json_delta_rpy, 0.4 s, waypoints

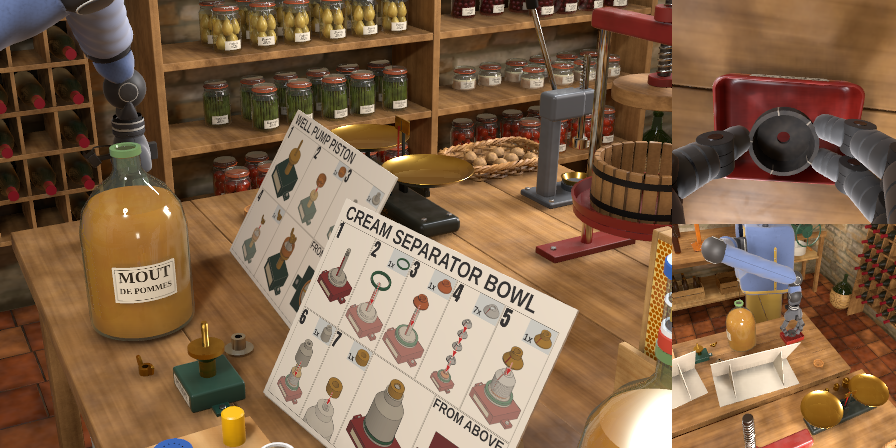R 611 98 55, -1 0 -100, -33 94 0, 49, tips 0 -38 176, 15 33 178, -15 34 178. Base. Camera 699 -1612 729, 16 91 -38, 98 -18 -2

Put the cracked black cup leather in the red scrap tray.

{"arm": {"position": {"x": -1.1, "y": -0.7, "z": -27.7}, "rotation": {"roll": 0.1, "pitch": -0.1, "yaw": 0.0}, "grip": 0.22, "thumb": {"thumb_x": 0.0, "thumb_y": 9.3, "thumb_z": -1.8}, "index": {"index_x": 0.0, "index_y": -6.3, "index_z": -1.7}, "middle": {"middle_x": 0.0, "middle_y": -7.5, "middle_z": -1.7}}}
